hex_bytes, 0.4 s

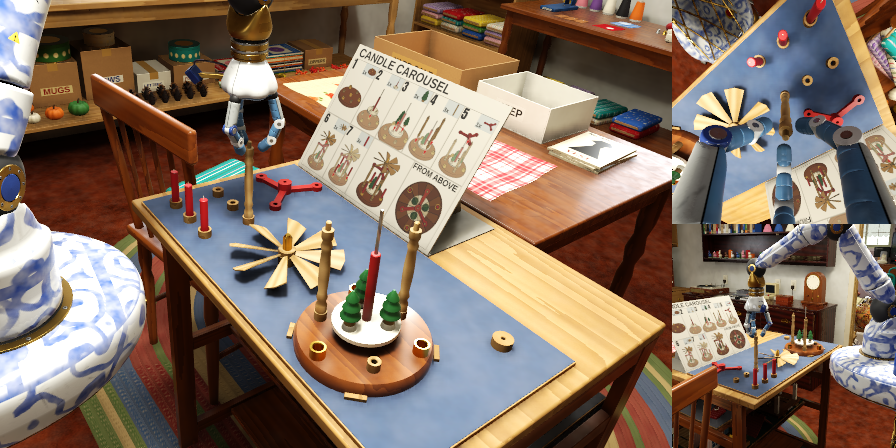R -115 431 952, 0 100 0, 47 0 88, 30, tips 0 -23 147, 20 12 147, -20 12 147. Base. Camera 606, 4 52 85, 100 -9 0

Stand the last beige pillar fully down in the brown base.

7FC8048F6800800800C95800800800800800800800800800800800800
